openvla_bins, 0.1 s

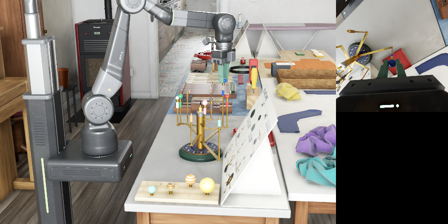R 222 -131 1903, 2 96 28, 60 -24 76, 21. Camera 1435, -2 -96 -28

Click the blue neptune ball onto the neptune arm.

128 130 129 128 128 128 0
